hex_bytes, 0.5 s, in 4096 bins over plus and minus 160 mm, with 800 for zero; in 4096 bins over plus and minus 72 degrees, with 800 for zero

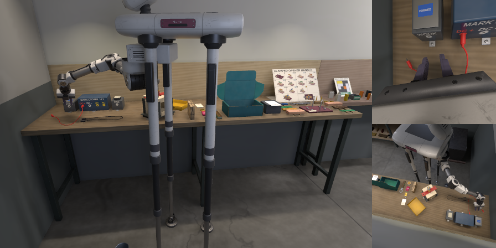R -856 471 1547, -26 84 48, 94 10 34, 29. Base. Camera 1366, 0 38 92, 100 0 0

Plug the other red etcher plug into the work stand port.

6F739E94687B7E9669BD7800800800
